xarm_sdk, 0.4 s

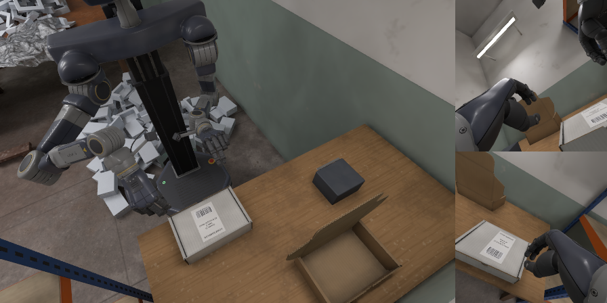R 536 -131 1017, 11 21 -97, 99 0 11, 5, tips 15 37 124, 24 56 125, 7 57 125, -10 40 66, -21 39 59. L 477 78 1013, 91 2 -41, -41 -1 -91, 26, tips 15 -26 124, 24 -67 126, 7 -67 125, -10 -40 66, -22 -39 59. Base. Camera 905 -52 1643, -57 21 -79, 45 89 -8
right.set_servo_cartesian([536.0, -131.4, 1017.3, 173.4, -12.1, 91.4])
right.set_gripper_position(44)
right.move_thumb(14.9, 36.6, 124.5)
right.move_index(23.6, 56.4, 125.1)
right.move_middle(6.8, 56.9, 124.9)
right.move_ring(-9.6, 40.5, 66.0)
right.move_little(-21.3, 39.2, 59.4)
left.set_servo_cartesian([477.5, 77.5, 1012.6, -114.0, 0.2, -88.7])
left.set_gripper_position(232)
left.move_thumb(15.4, -26.0, 124.3)
left.move_index(24.1, -67.2, 125.5)
left.move_middle(6.6, -67.3, 125.3)
left.move_ring(-10.2, -39.9, 65.7)
left.move_little(-21.7, -39.2, 59.2)
base.move(0.0, 0.0, 0.0)

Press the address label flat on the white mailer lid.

right.set_servo_cartesian([534.7, -137.3, 1020.6, 173.6, -12.0, 91.4])
right.set_gripper_position(47)
right.move_thumb(14.7, 36.7, 124.5)
right.move_index(23.5, 56.4, 125.1)
right.move_ring(-9.7, 40.5, 66.1)
right.move_little(-21.1, 39.2, 58.7)
left.set_servo_cartesian([477.5, 78.5, 1012.3, -114.0, 0.2, -88.7])
left.set_gripper_position(233)
left.move_thumb(15.5, -26.1, 124.3)
left.move_index(24.0, -67.3, 125.5)
left.move_ring(-10.2, -39.8, 65.7)
left.move_little(-21.4, -39.1, 58.7)
base.move(0.1, 0.2, 0.0)
